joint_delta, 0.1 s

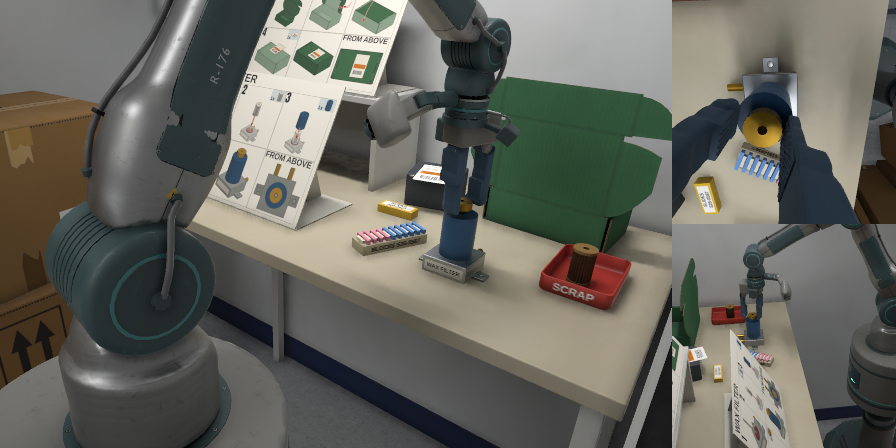R joints 11 22 101 0 57 -82, 546 -103 124, 0 0 -100, -94 34 0, 42. Torso joints 117. Camera -201 -416 432, 74 54 -41, 60 -80 3

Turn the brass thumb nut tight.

R510502497499502181500
